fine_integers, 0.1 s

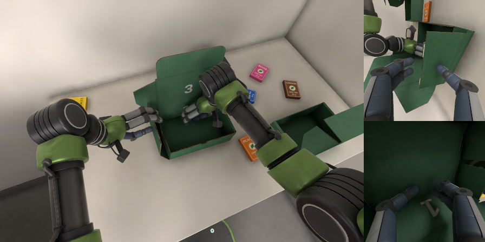R 545 -80 28, 9 43 -90, -8 90 43, 25, tips 0 -21 145, 12 21 147, -12 21 146. L 499 65 149, 20 -88 -42, -6 42 -91, 46, tips 0 33 146, 12 -29 146, -12 -30 146. Base. Camera 245 84 636, 44 -19 -88, -28 -96 6
54472,-7980,2751,-884,29602,6745,2497,0,-2119,14474,1152,2092,14658,-1152,2084,14642,49917,6498,14900,-2392,25230,-16053,4566,0,3323,14632,1152,-2939,14632,-1151,-2967,14637,0,0,0

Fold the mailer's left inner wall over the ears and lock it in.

54016,-7996,1246,-840,29687,6922,5347,0,-4954,14879,1151,2028,14591,-1151,2064,14660,49605,12687,13711,-2555,26157,-14674,4539,0,3266,14531,1151,-2899,14623,-1151,-2927,14628,0,6,2
